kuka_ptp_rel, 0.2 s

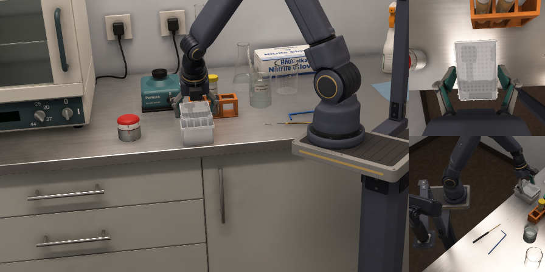R joints 3 25 25 122 -57 39 -69, 506 40 71, 29 -29 -91, -71 -70 0, 82. Camera -578 1256 749, 60 -69 -42, -77 -64 -6

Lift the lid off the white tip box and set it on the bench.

PTP_REL {A1 0.82, A2 -1.36, A3 0.94, A4 -0.40, A5 2.11, A6 1.01, A7 -2.30}
GRIP(80.0)
